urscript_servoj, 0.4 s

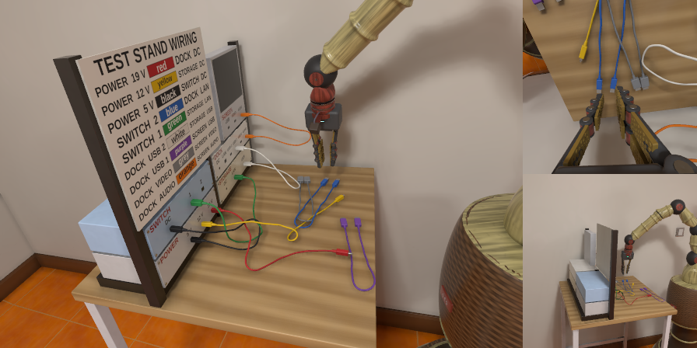R joints 31 3 34 96 -18 44 89, 456 -321 95, -6 -21 -98, 96 -29 1, 22. Torso joints 115. Base. Camera 515 573 549, 14 -87 -48, -99 -10 -10
servoj([0.5387, 0.0593, 0.5942, 1.6771, -0.3056, 0.7726, 1.5464])
rq_move(212)
set_torso([0.115])
set_base([0.000, 0.000, 0.0000])

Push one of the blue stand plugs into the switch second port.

servoj([0.5416, 0.0736, 0.6546, 1.7070, -0.3353, 0.7087, 1.7106])
